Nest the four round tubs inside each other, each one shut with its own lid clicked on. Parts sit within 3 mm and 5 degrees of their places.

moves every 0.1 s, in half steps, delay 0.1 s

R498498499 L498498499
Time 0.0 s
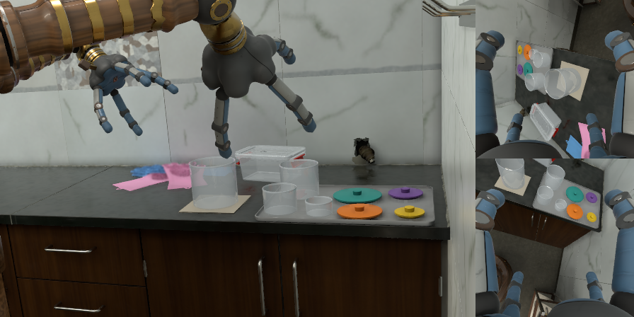C513 R507531506523564573576535446196t500390679i609500679m500609679r391500679e397491410 L433542619562568462427532439195t500610679i610500679m500390679r390500679e342511554

B501499503
B503496512
B506493523
B510490534
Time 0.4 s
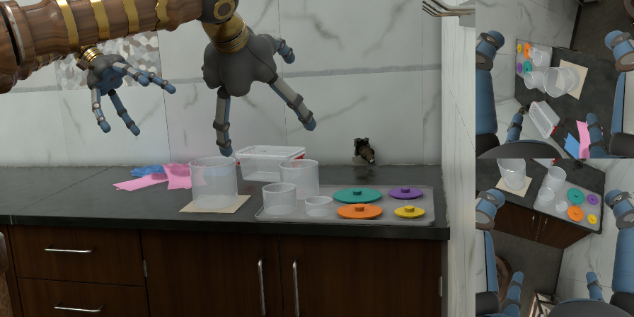C513 R507531510521564574578534448196t500390679i609500679m500609679r391500679e399491410 L430541620563568463429532438195t500610679i610500679m500390679r390500679e342510554

B513487543
B515484552
B517481561
B519480567
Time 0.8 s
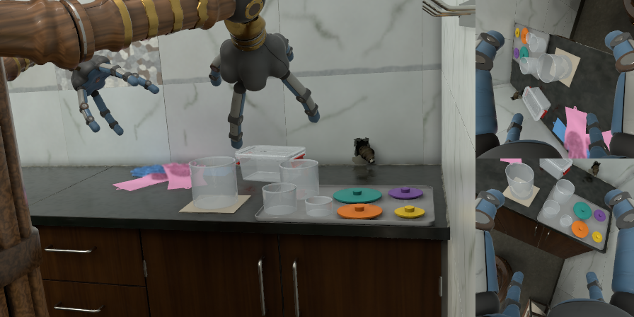C513 R510531530510564576585534459196t500390679i609500679m500609679r391500679e415491416 L419542629568568473439532428195t500610679i610500679m500390679r390500679e340510551

R499500497 B521479572
B522478575
B522477576
B522478575
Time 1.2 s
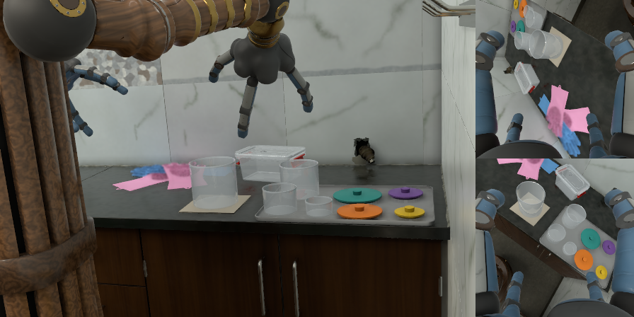C513 R509531567490564576592535482196t500390679i609500679m500609679r391500679e449491434 L395542639573568491459532415195t500610679i610500679m500390679r390500679e339510543

B521479574
B520480570
B518481564
B516483556
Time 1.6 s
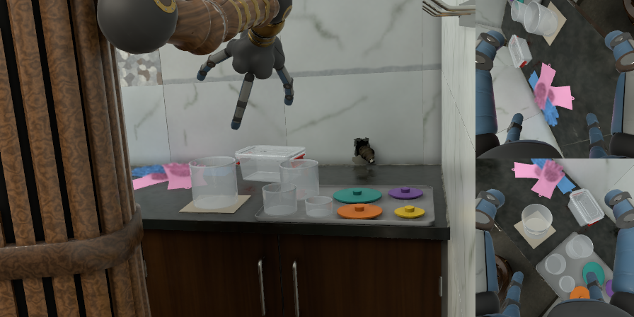C513 R501531594476564573594535500196t500390679i609500679m500609679r391500679e466491449 L375542642573568505476532408195t500610679i610500679m500390679r390500679e339510538

B514485548
B511488539
B508491528
B505495517
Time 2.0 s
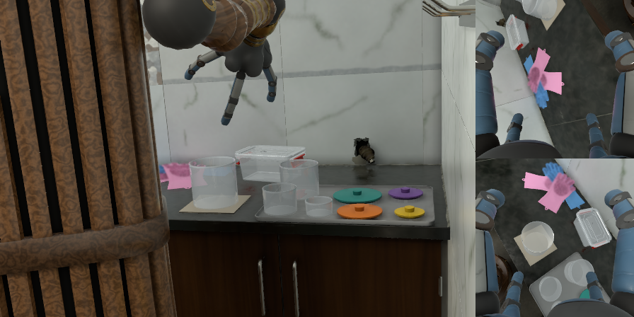C513 R493531612466564569593535513196t500390679i609500679m500609679r391500679e478491465 L361542642571568515489532406195t500610679i610500679m500390679r390500679e340511533

hold
hold
hold
hold
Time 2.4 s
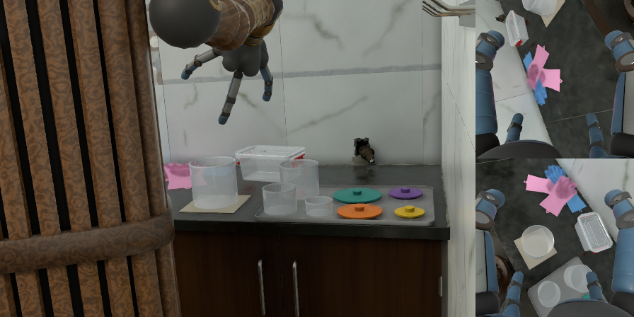C513 R491531614465564568593534515196t500390679i609500679m500609679r391500679e481490468 L359541642571568517491532406195t500610679i610500679m500390679r390500679e340511532

hold
R503500499
R507500495499498497500t500506500i494500500m500494500r506500500
R514502492498498492500t500512500i489500500m500489500r511500500
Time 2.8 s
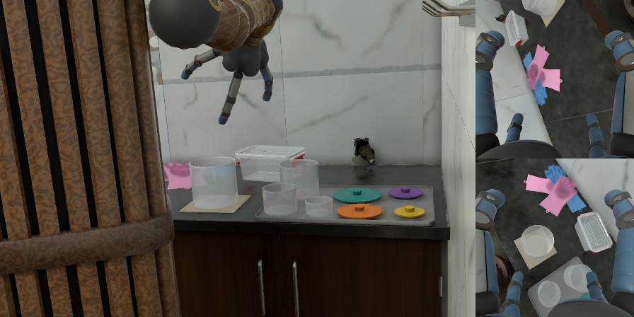C513 R491531614465564568593534515196t500391679i609500679m500609679r391500679e481491468 L359542642571568517491532406195t500610679i610500679m500390679r390500679e340510533

R521504487495496488500t500511500i489500500m500489500r511500500
R530504485496492484500t500509500i489500500m500489500r511500500
R541506482494490478500t500506500i489500500m500489500r511500500
R546508481492490474500t500505500i489500500m500489500r511500500
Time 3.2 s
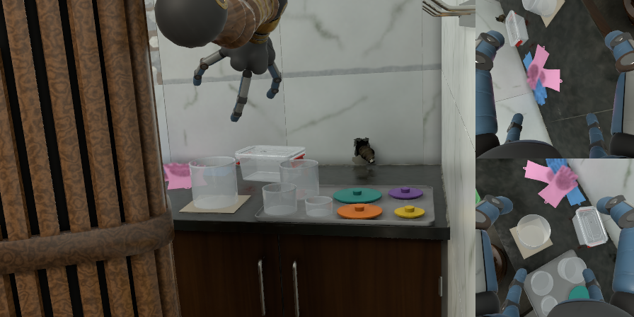C513 R497533612469570564595524519171t500404679i595500679m500595679r405500679e483490468 L359542642571568517491532406195t500610679i610500679m500390679r390500679e340510532

R542508483491490476500t500505500i489500500m500489500r511500500
R535506483491492481500t500507500i489500500m500489500r511500500
R532506484491494483500t500508500i489500500m500489500r511500500
R532506484493494484500t500508500i489500500m500489500r511500500
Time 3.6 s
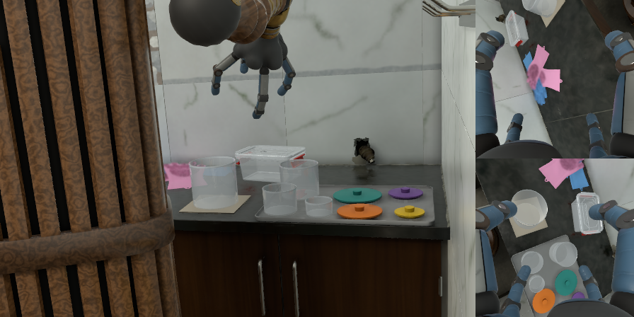C513 R507535608477579557596510525150t500412679i581500679m500581679r419500679e488490469 L359542642571568517491532406195t500610679i610500679m500390679r390500679e340510532

R535506483491494483500t500508500i489500500m500489500r511500500
R535506483490492482500t500509500i489500500m500489500r511500500
R534506485490492482500t500509500i488500500m500488500r512500500e529496506
R534508485491494481500t500509500i488500500m500488500r512500500
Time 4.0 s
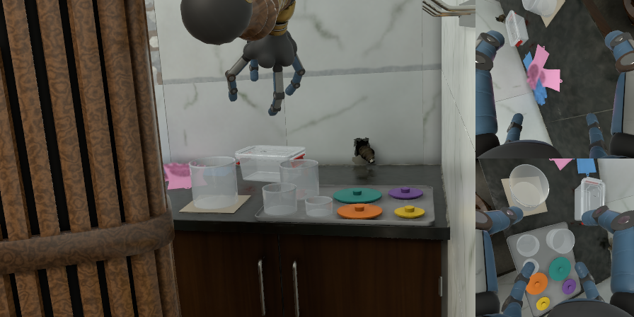C513 R515537605484585551595499531126t500423679i569500679m500569679r431500679e492490471 L359542642571568517491532406195t500610679i610500679m500390679r390500679e340510532

R535508483490494482500t500509500i488500500m500488500r512500500
R535506483489494484500t500511500i487500500m500487500r513500500
R532506484489494484500t500512500i487500500m500487500r513500500
R535508483488494481500t500512500i487500500m500487500r513500500
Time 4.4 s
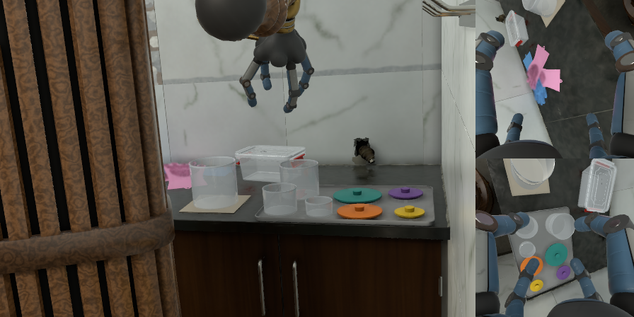C513 R523539601493590543593490536100t500435679i554500679m500554679r446500679e498489472 L359542642571568517491532406195t500610679i610500679m500390679r390500679e340510532

R550512478484492477500t500513500i487500500m500487500r513500500
R565516473478492473500t500513500i487500500m500487500r513500500e543496514
R570518471476496474500t500513499i487500499m500487499r513500499e545496515
R568520470479498476500t500513499i486500499m500486499r514500499
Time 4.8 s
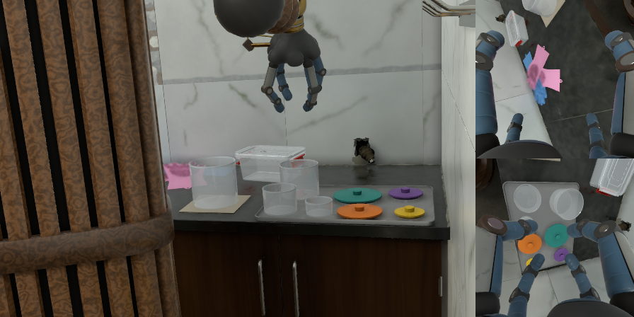C513 R538543595510595528587478544064t500453679i537500679m500537679r463500679e507488475 L359542642571568517491532406195t500610679i610500679m500390679r390500679e340511532

R568520470482500480500t500513500i494500500m500494500r506500500
R569520469484504484500t500512500i495500500m500495500r505500500
R569522469486504487500t500512500i497500500m500497500r503500500e523494509
R570522471491502492500t500501499i494500498m500494498r506500498e524490502
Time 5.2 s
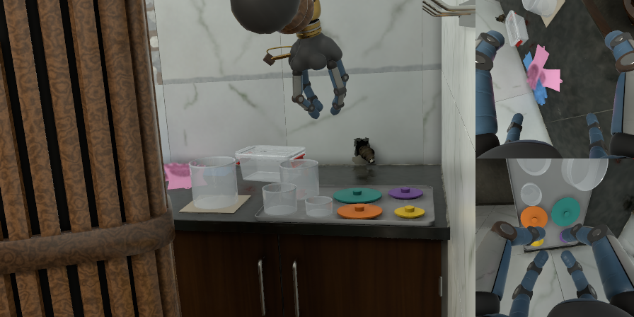C513 R552547590521596517585474546043t500467679i529500679m500529679r471500679e511487477 L359542642571568517491532406195t500610679i610500679m500390679r390500679e340510532

R568524470494500494500t500503498i490500496m500490496r510500496
R569526469497502494500t500501500i499500500m500499500r501500500
R569526469499502495500t500505499i498500499m500498499r502500499
R564528470498500496500t500506498i496500498m500496498r504500498
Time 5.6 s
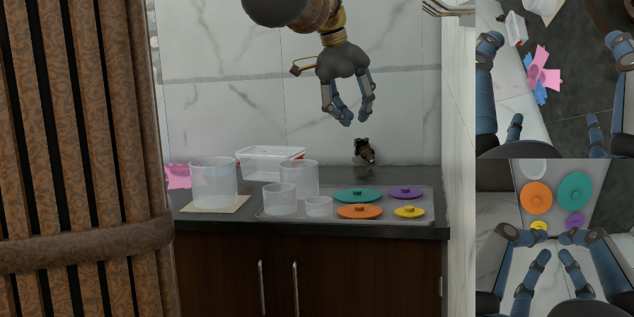C513 R569554583525596512584472547033t500471678i523500677m500523677r477500677e515485477 L359542642571568517491532406195t500610679i610500679m500390679r390500679e340510532

R557530473498500496500t500500501i503500502m500503502r497500502e515490497
R548530477499500495500t500498501i502500501m500502501r498500501e513492498
R539528481t500501500i498500499m500498499r502500499
R528526484t500499500i502500500m500502500r499500500
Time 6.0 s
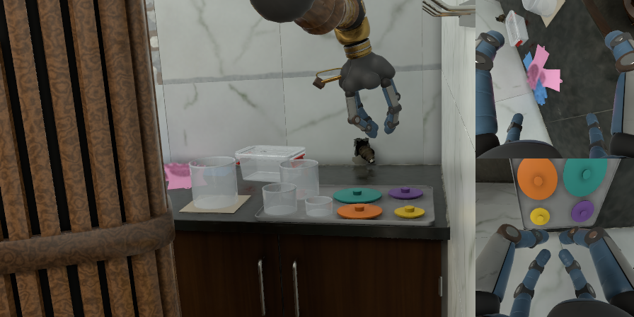C513 R582561578527596511583471548032t500472678i524500678m500524678r476500678e518484477 L359542642571568517491532406195t500610679i610500679m500390679r390500679e340510532

R516522489t500501501i503500501m500503501r497500501
R507518492499500497500
R502510497
R498502499m500501501
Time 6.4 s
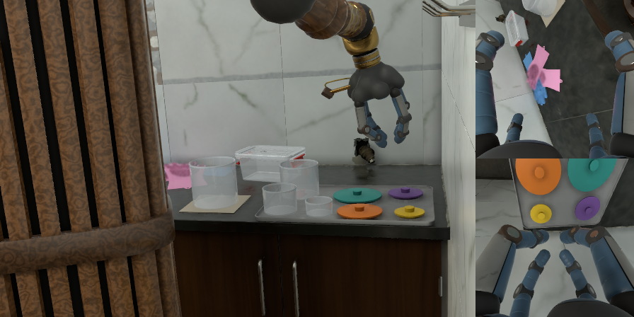C513 R585566577528595510583470548033t500473679i526500678m500526678r474500678e518484477 L359542642571568517491532406195t500610679i610500679m500390679r390500679e340510533

hold
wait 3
R498496496
R496496495
hold
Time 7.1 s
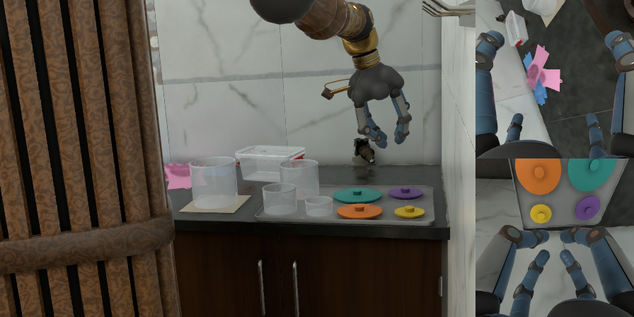C513 R585566576528595510583470548034t500473679i526500678m500527679r474500678e518484477 L359542642571568517491532406195t500610679i610500679m500390679r390500679e340510533

hold
hold
R502506497
R505516496
R509528493500502504500
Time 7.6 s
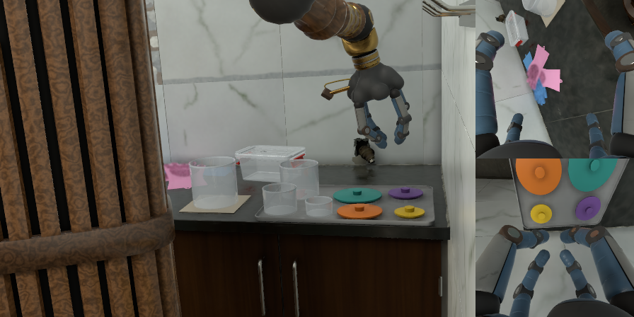C513 R585566576528595510583470548034t500473679i526500678m500527679r474500678e518484477 L359542642571568517491532406195t500610679i610500679m500390679r390500679e340510533

R513538489498502508500
R519550488496500511500e524500523
R522558485494500515500e533498531
R525564485493500519500
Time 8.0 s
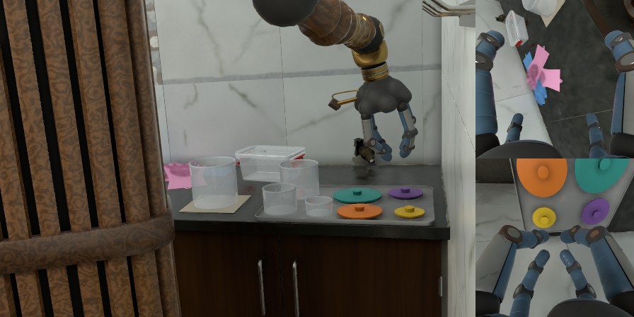C513 R588576575523597508585476547034t500473679i526500678m500527679r474500678e521485481 L359541642571568517491532406195t500610679i610500679m500390679r390500679e340510533

R524568486493500519500
R519560488493500519500
R513548489494500518500
R510536492497500512500
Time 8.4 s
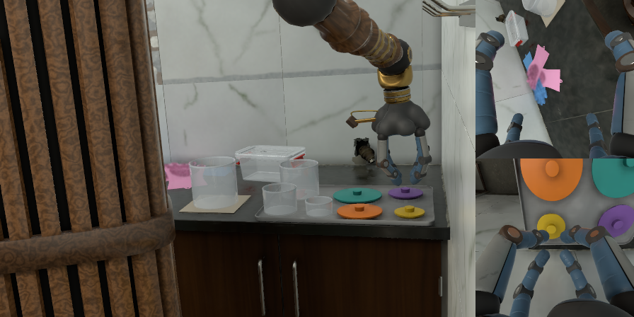C513 R593591572507600502587493548034t500473679i526500678m500527679r474500678e529485492 L360542642571568517491532406195t500610679i610500679m500390679r390500679e340510532

R503526495498500508500
R500512496
hold
hold
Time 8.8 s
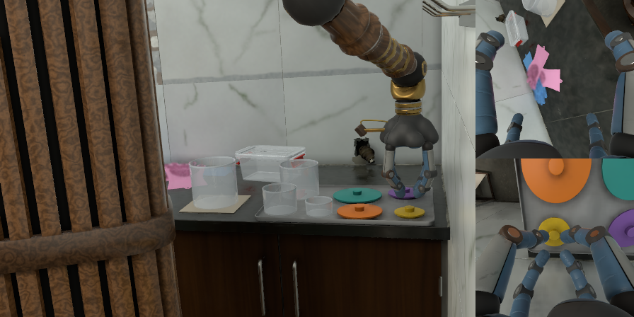C513 R595597571500600500587500548034t500473679i526500678m500527679r474500678e533486498 L359542642571568517491532406195t500610679i610500679m500390679r390500679e340510532

hold
R499510497
R499524497
R499534497
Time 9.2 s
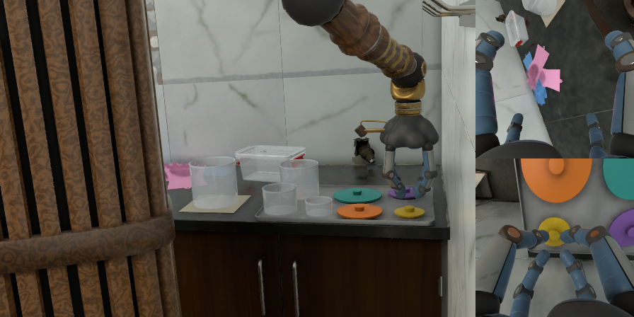C513 R595598571500600500588500548034t500473679i526500678m500527679r474500678e533486498 L359541642571568517491532406195t500610679i610500679m500390679r390500679e340510532

R499536497
R498530499
R497520498
R497508498
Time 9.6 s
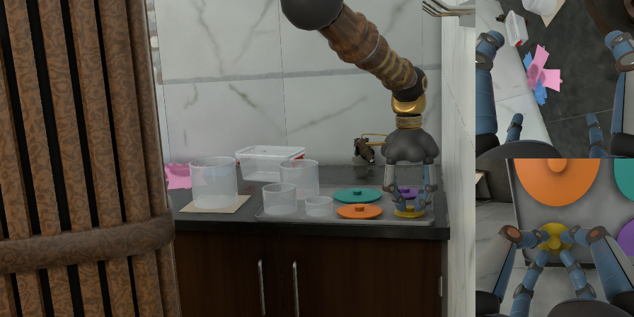C513 R595606571500600500588500548034t500473679i526500678m500527679r474500678e533488502 L359542642571568517491532406195t500610679i610500679m500390679r390500679e340510532

hold
hold
Rt500499500
Rt500502500i498500500m500497500r502500500
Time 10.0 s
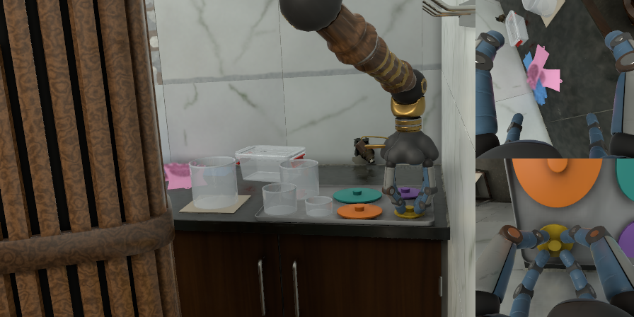C513 R595607571500600500588500548033t500474679i526500678m500526679r474500678e532488503 L359542642571568517491532406195t500610679i610500679m500390679r390500679e340510532

Rt500504500i496500500m500495500r504500500
hold
Rt500505500i496500500m500495500r504500500
Rt500505500i496500500m500495500r504500500
Ri496500500m500495500r504500500
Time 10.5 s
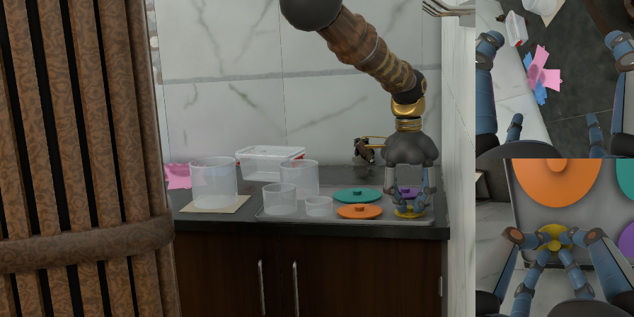C513 R595607571500600500588500548025t500478679i523500678m500522679r477500678e532488503 L359542642571568517491532406195t500610679i610500679m500390679r390500679e340510532

Rt500499500i496500500m500495500r504500500
R499504497i501500500m500499500r505500500
Rt500504498i496500498m500496498r503500498
Rt500508497i492501496m500493496r507501496
Rt500511496i487501494m499489494r510500494
